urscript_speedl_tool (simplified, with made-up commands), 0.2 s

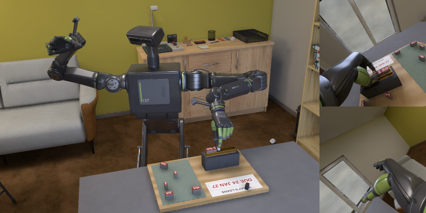R -406 294 1283, 49 2 -87, -85 -22 -48, 96, tips 15 -12 123, 21 106 124, 4 106 125, -13 107 122, -28 104 102. L 197 700 1112, -10 92 -38, -22 35 91, 6, tips 15 -31 124, 16 -59 125, 7 -45 63, -10 -42 56, -22 -42 51. Base. Camera 820, -3 42 91, 100 6 0

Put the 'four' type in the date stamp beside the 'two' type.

right: speedl(in_tool([0.000, 0.000, 0.000, 0.00, 0.00, 0.00]), a=5)
right: rq_move(0)
right: set_thumb([0.000, 0.000, 0.000])
right: set_index([0.000, 0.000, 0.000])
right: set_middle([0.000, 0.000, 0.000])
right: set_ring([0.000, 0.000, 0.000])
right: set_little([0.000, 0.000, 0.000])
left: speedl(in_tool([0.001, 0.016, -0.001, -0.25, -0.02, -0.04]), a=5)
left: rq_move(255)
left: set_thumb([0.000, 0.000, 0.000])
left: set_index([0.000, 0.000, 0.000])
left: set_middle([0.000, 0.000, 0.000])
left: set_ring([0.000, 0.000, 0.000])
left: set_little([0.000, 0.000, 0.000])
set_base([0.000, 0.000, 0.00])
